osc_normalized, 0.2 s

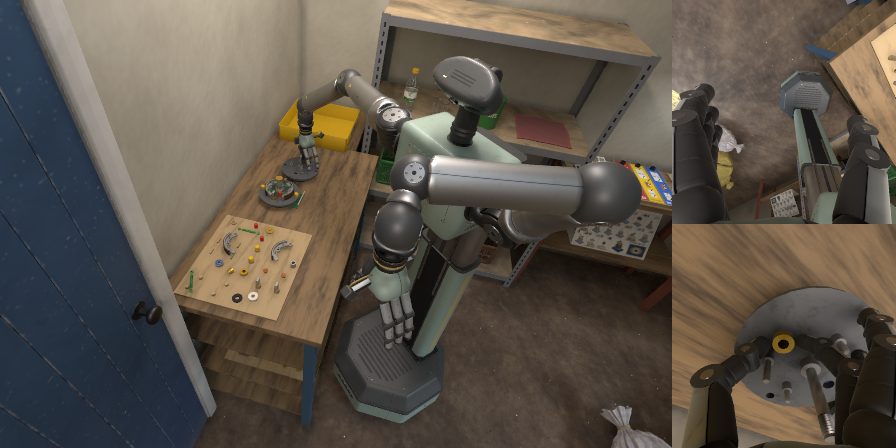R 78 -813 51, 0 5 -100, 0 100 5, 25, tips 0 -23 144, 23 78 145, 0 19 146, -23 79 145. L 493 265 497, 0 0 -100, 0 -100 0, 126, tips 0 76 145, 23 -74 147, 0 -74 147, -23 -74 147. Base. Camera 821 558 1135, -41 -59 -70, -86 51 8

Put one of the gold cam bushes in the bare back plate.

[0.003, 0.006, 0.050, -0.025, -0.003, 0.001, 0.63, 0.000, 0.014, 0.006, 0.000, 0.153, -0.099, 0.000, -0.020, 0.000, 0.000, 0.153, -0.094, 0.000, 0.000, 0.000, 0.000, 0.000, 0.000, -1.00, 0.000, 0.000, 0.000, 0.000, 0.000, 0.000, 0.000, 0.000, 0.000, 0.000, 0.000, 0.000, 0.000, 0.000, 0.000]
